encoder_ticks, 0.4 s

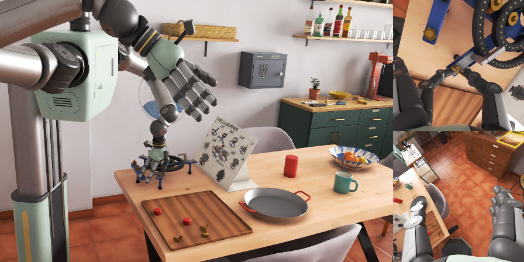R joints 52 104 -16 131 -66 4 -131, 497 -411 641, 79 9 -60, -4 -98 -19, 126, tips 0 -75 145, 23 74 147, 0 74 147, -23 74 147. L joints 43 70 -91 123 -68 -46 12, 258 382 100, 1 24 -97, 61 77 20, 17, tips 0 18 145, 23 -101 130, 0 -16 147, -23 -97 134. Torso joints 886. Base. Camera 538 -1171 789, -7 95 -29, 99 10 6
2645,3227,1870,3538,1299,2094,562,126,0,-75,145,23,74,147,0,74,147,-23,74,147,2538,2850,1007,3449,1271,1520,2185,17,0,18,145,23,-101,130,0,-16,147,-23,-97,134,886,0,0,2048

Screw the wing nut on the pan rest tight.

2645,3227,1869,3538,1299,2094,562,126,0,-75,145,23,74,147,0,74,147,-23,74,147,2548,2851,992,3452,1281,1517,1790,16,0,17,144,23,-103,129,0,-16,147,-23,-101,130,886,0,0,2048
